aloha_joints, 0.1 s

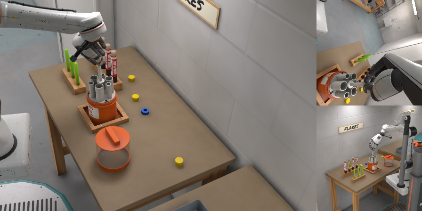R joints -3 -8 112 -109 -92 67, 480 178 300, 42 21 -88, -54 84 -6, 3, tips 22 56 175, 30 79 177, 5 81 178, -18 76 173, -39 79 155. Torso joints 420. Camera 409 -1142 1192, 18 74 -65, 98 -20 5
[-0.055, -0.138, 1.947, -1.903, -1.603, 1.173, 0.02, 0.022, 0.056, 0.175, 0.030, 0.079, 0.177, 0.005, 0.081, 0.178, -0.018, 0.076, 0.173, -0.039, 0.079, 0.155, 0.420]

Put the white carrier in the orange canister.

[-0.061, -0.110, 1.922, -1.892, -1.640, 1.152, 0.00, 0.020, 0.065, 0.172, 0.030, 0.077, 0.176, 0.006, 0.075, 0.175, -0.018, 0.076, 0.173, -0.039, 0.079, 0.155, 0.421]
